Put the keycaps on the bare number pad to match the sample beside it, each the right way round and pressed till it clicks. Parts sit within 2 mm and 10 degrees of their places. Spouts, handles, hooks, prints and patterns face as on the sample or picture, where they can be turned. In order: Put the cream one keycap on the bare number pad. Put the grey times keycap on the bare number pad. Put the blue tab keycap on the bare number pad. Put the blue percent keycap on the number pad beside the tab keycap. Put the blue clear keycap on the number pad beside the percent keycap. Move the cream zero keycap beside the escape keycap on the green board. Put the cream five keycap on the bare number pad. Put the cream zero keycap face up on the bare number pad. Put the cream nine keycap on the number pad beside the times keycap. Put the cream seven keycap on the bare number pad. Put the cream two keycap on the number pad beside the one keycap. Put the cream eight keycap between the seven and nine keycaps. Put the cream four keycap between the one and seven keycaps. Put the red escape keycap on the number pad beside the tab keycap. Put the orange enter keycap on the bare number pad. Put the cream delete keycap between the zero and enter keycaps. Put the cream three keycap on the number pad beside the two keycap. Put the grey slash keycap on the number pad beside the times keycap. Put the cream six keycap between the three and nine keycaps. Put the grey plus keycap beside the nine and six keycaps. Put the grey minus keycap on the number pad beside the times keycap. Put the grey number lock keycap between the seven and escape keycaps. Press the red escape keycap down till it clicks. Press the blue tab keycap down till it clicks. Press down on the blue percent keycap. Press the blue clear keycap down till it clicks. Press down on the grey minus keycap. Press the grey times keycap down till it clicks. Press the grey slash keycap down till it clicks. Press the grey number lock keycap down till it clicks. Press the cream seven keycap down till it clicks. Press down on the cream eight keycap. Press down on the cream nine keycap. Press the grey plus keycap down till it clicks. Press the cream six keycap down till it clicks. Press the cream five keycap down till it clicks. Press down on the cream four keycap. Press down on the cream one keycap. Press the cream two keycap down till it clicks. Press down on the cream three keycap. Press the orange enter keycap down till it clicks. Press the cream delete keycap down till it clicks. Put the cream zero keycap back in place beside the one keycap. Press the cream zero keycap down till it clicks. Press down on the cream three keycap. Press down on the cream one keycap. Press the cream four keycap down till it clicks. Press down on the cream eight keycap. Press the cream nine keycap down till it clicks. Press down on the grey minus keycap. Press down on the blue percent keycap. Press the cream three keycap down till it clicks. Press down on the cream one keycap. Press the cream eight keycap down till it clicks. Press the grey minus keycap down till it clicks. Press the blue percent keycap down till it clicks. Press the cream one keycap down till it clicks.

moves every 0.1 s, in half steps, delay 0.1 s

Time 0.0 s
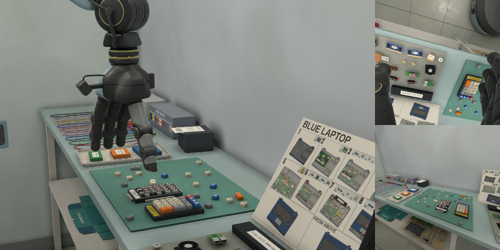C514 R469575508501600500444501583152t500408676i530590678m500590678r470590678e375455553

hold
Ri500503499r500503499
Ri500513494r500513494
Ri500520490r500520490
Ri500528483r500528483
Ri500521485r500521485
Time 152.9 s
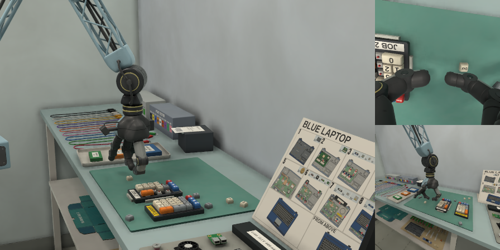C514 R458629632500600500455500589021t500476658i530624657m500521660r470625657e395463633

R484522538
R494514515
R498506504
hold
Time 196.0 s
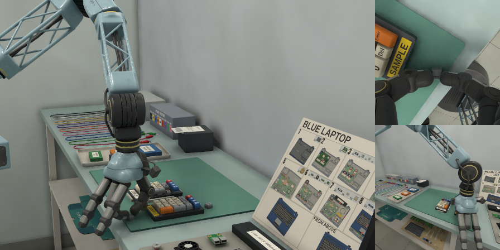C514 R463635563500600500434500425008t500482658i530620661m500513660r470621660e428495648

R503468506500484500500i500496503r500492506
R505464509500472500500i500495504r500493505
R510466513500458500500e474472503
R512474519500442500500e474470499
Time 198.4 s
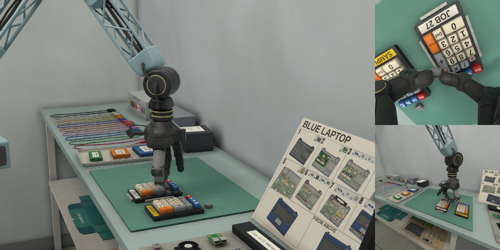C514 R484625601500600499495501600008t500482658i530613666m500513661r470611667e409471620

R510506517502448500500
R507510511502464500500
R505512507500476500500
R502510504500488500500
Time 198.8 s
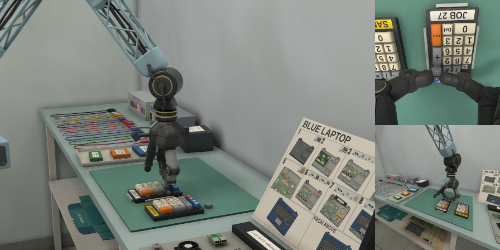C514 R486627603500600500467500594008t500482658i530613666m500513661r470611667e410472617

R500506502500494500500
hold
hold
R500508500
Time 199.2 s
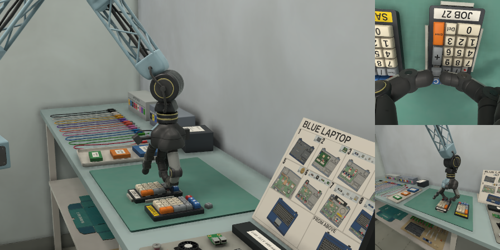C514 R486628604500600500463500593008t500482658i530613666m500513661r470611667e411472617

R498514500
R498516500
R498512500
R500508500
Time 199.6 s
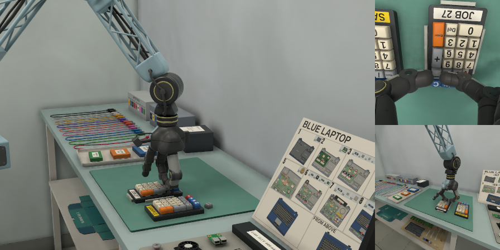C514 R486631604500600500463500593008t500482658i530613666m500513661r470611667e413473616

hold
hold
Rt500502499m500497498r500499501
Rt500501500m500499500r500499500
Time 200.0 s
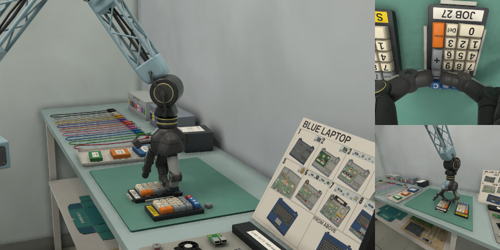C514 R486631604500600500463500593008t500482658i530613666m500513660r470611667e413474616

R500500500t500499500m500501500r500500499
Rr500501499
Rt500498500m500502500
hold
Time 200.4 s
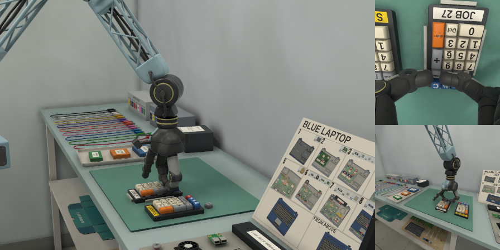C514 R486631604500600500463500593010t500480659i530613666m500514660r470612666e413474616

Rt500496500m500504501
Rt500495499i500504497m500509500r500504498
Rt500497499i500507494m500510500r500508495
Ri500509493m500509500r500509493
Ri500507494m500502500r500507494
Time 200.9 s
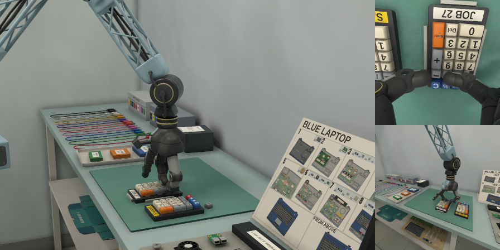C514 R486631604500600500463500593022t500476658i530618663m500522660r470618663e413474616

Ri500505496m500499500
Rm500497500r500503497
Rr500502498
R500498500
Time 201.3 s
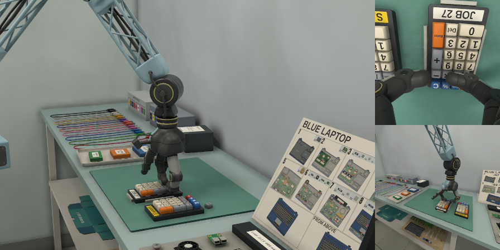C514 R486631604500600500463500593022t500476658i530624657m500522660r470623658e413474616

R500492500
R502484500
R507474495500502500500i500500499
R517470486500504500500
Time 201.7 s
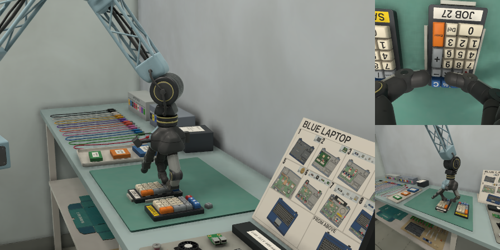C514 R487628603500600500463500593022t500476658i530624658m500521660r470624657e411472616

R541476469500508500500i500501499e512510497
R567488452500512500500i500503497e534528498
R584508440500514500500i500503497e554548500
R585522436500514500500i500505496e564558497
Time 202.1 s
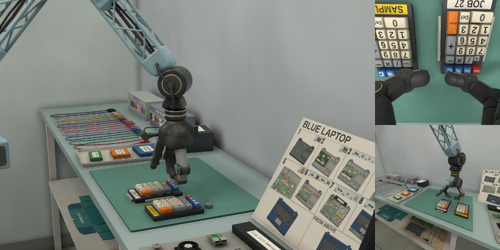C514 R497625596500600500469500595022t500476658i530621660m500521660r470624657e417477616

R582530438500514500500e566564495
R574532445500512498500e560562497
R550530462500508498500i500503497e542546501
R524520481498504498500e522524500
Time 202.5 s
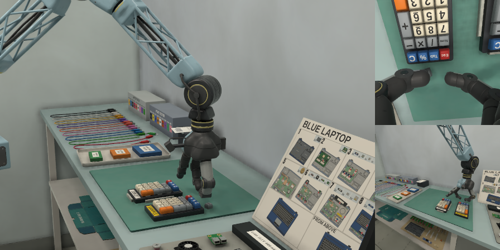C514 R513631584499600501478499598022t500476658i530623658m500521660r470624657e430490615

R507510493498502498500e506508499
Ri500503497
hold
hold
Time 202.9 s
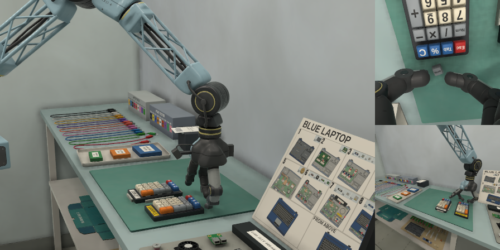C514 R515633582500600500480500598022t500476658i530622659m500521660r470624657e431491615

R498506500
R498512502
R498514502
R500510500
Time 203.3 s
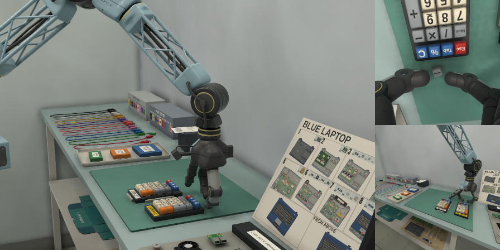C514 R514635583500600500480500598022t500476658i530622659m500521660r470624657e431492615

R500506500
hold
R500500500
hold
